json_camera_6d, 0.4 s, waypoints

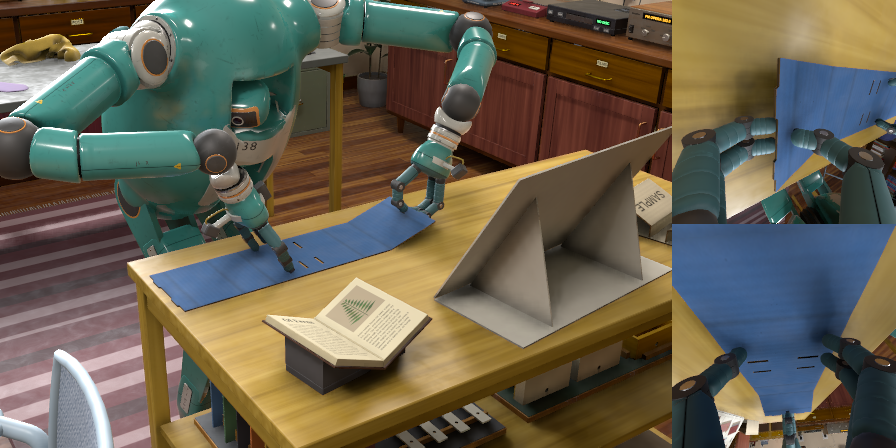R -110 49 1495, 34 69 64, -56 -40 73, 83, tips 0 -50 146, 12 49 146, -12 49 147. L 135 -18 1643, -43 90 9, -71 -27 -65, 13, tips 0 15 130, 12 -14 131, -12 -14 131. Base. Camera 687, 1 -91 -41
{"right": {"position": [-0.110, 0.049, 1.495], "rotation": [-0.755, 0.606, -0.249, -0.559, -0.396, 0.729], "gripper": 0.083, "thumb": [0.000, -0.050, 0.146], "index": [0.012, 0.049, 0.146], "middle": [-0.012, 0.049, 0.147]}, "left": {"position": [0.135, -0.018, 1.643], "rotation": [0.558, 0.346, -0.754, -0.709, -0.274, -0.650], "gripper": 0.013, "thumb": [0.000, 0.015, 0.130], "index": [0.012, -0.014, 0.131], "middle": [-0.012, -0.014, 0.131]}, "base": [0.000, 0.000, 0.000]}

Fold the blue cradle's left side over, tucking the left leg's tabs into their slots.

{"right": {"position": [-0.112, 0.058, 1.499], "rotation": [-0.758, 0.602, -0.249, -0.555, -0.396, 0.732], "gripper": 0.087, "thumb": [0.000, -0.054, 0.146], "index": [0.012, 0.050, 0.148], "middle": [-0.012, 0.050, 0.147]}, "left": {"position": [0.132, -0.023, 1.637], "rotation": [0.558, 0.347, -0.754, -0.751, -0.175, -0.636], "gripper": 0.006, "thumb": [0.000, 0.014, 0.129], "index": [0.012, -0.011, 0.130], "middle": [-0.012, -0.011, 0.130]}, "base": [0.000, 0.000, 0.000]}
